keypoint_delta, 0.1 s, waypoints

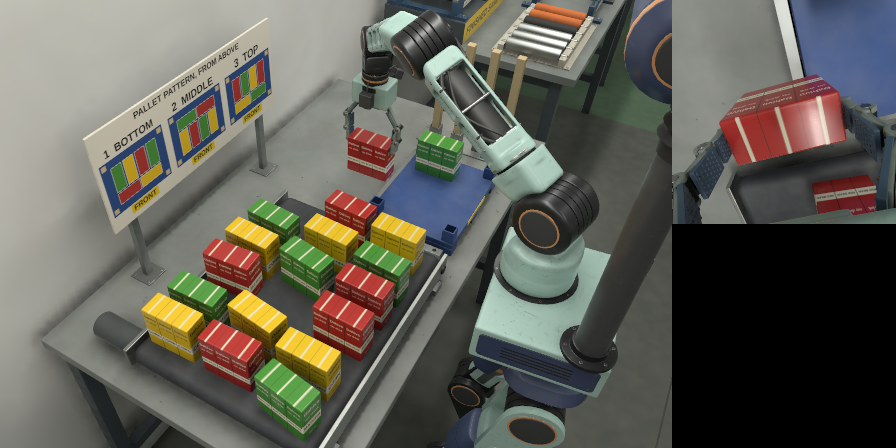R 94 947 1304, 0 100 0, 87 0 -50, 114. Base. Camera 1065, 0 69 73, 100 0 0

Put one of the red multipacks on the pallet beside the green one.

R581512509512499492491499510 B500500500
